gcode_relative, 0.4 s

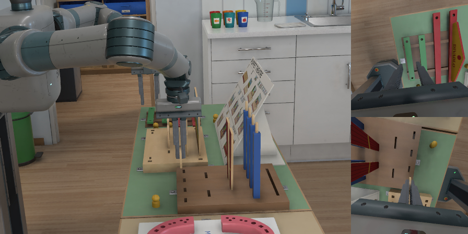R 517 -196 68, 1 0 -100, -100 0 -1, 5. L 408 411 55, 0 0 -100, 100 0 0, 46. Base. Camera 501 -1658 660, 0 95 -31, 100 -2 -4

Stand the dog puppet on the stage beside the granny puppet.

T1 G91 G1 X-17.6 Y88.5 Z7.5 A0.0 B0.0 C0.0 S0.0
T2 G91 G1 X0.3 Y0.5 Z-0.4
